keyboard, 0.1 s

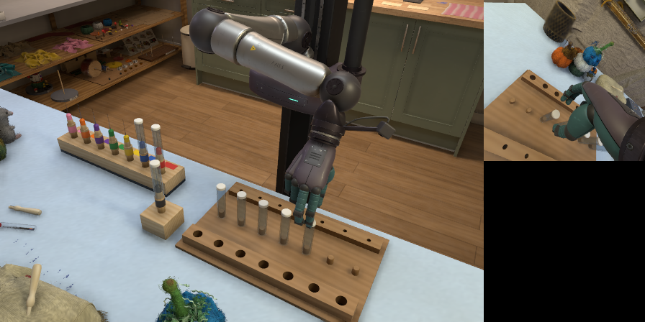R 145 538 581, 0 100 0, -51 0 -86, 52, tips 15 13 124, 24 80 125, 7 80 125, -10 40 66, -21 39 60. Base. Camera 666, 1 58 81, 100 -1 0

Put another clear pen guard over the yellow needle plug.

> f9 w1 x9 index 0 -1 0 middle 0 -1 0
